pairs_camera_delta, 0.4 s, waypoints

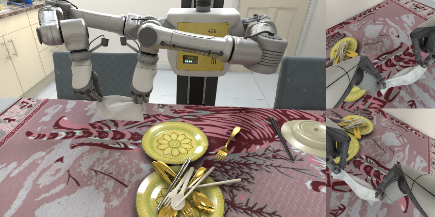R -230 -39 838, 21 53 82, -12 85 -51, 0, tips 17 41 134, 18 55 136, 7 49 68, -11 47 60. L -89 -33 819, -13 50 86, 12 -85 51, 0, tips 17 -44 135, 18 -58 136, 7 -48 70, -11 -45 63. Camera 1264, -1 -85 -53

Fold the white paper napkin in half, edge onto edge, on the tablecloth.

R: position x=+0 y=+0 z=+0 thumb thumb_x=+1 thumb_y=+15 thumb_z=-6 index index_x=+2 index_y=-15 index_z=-6 middle middle_x=+0 middle_y=-1 middle_z=+0 ring ring_x=+0 ring_y=+0 ring_z=+0 | L: position x=+0 y=+0 z=+0 thumb thumb_x=+1 thumb_y=-8 thumb_z=-2 index index_x=+1 index_y=+9 index_z=-3 middle middle_x=+0 middle_y=+0 middle_z=+2 ring ring_x=+0 ring_y=+0 ring_z=+0
